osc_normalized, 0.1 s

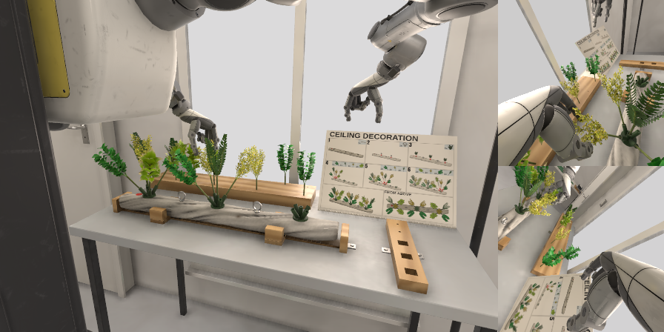R 743 -391 285, 25 -7 -97, 28 96 1, 51, tips 11 5 134, 16 96 135, 7 47 80, -11 43 71. L 550 81 177, -24 -21 -95, -83 56 9, 29, tips 13 -17 134, 16 -77 136, 7 -48 74, -11 -44 65. Base. Camera -272 -426 397, 88 38 -27, 39 -92 0

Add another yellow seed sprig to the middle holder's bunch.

[0.000, 0.000, 0.000, 0.000, 0.000, 0.000, 0.03, 0.000, 0.000, 0.000, 0.000, 0.000, 0.000, 0.000, 0.000, 0.000, 0.000, 0.000, 0.000, 0.005, 0.006, -0.007, 0.000, 0.000, 0.000, 0.21, -0.007, 0.028, 0.000, 0.000, -0.053, 0.000, 0.000, 0.000, 0.012, 0.000, -0.004, 0.021, 0.000, 0.000, 0.000]
